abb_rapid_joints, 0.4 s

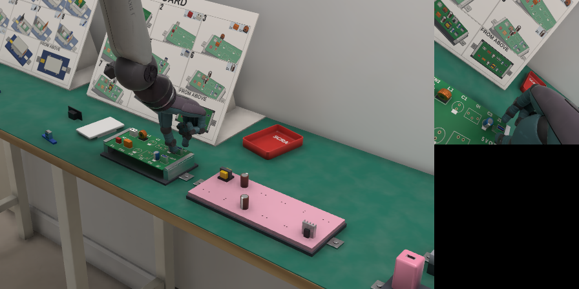R joints -30 65 2 105 -20 -28 3, 453 298 57, 2 2 -100, 66 75 3, 8, tips 15 31 125, 15 63 126, 7 44 74, -10 41 65, -22 39 59. Torso joints 841. Camera 523 -934 726, 0 88 -48, 100 0 0
MoveAbsJ [-29.8,64.7,1.9,105.0,-20.4,-28.3,2.8], vmax, fine, tool0;
g_MoveTo 7.8;
Set_thumb [14.7,30.6,124.7];
Set_index [15.3,63.0,126.0];
Set_middle [6.5,43.8,73.7];
Set_ring [-10.2,40.8,65.3];
Set_little [-21.6,39.3,59.0];
Set_torso [840.8];

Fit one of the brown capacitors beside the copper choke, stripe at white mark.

MoveAbsJ [-17.5,62.7,5.9,104.0,-34.0,-23.7,5.2], vmax, fine, tool0;
g_MoveTo 11.8;
Set_thumb [14.8,27.8,124.6];
Set_index [15.3,65.4,126.1];
Set_middle [6.5,43.8,74.2];
Set_ring [-10.2,39.8,65.7];
Set_little [-21.3,39.3,59.0];
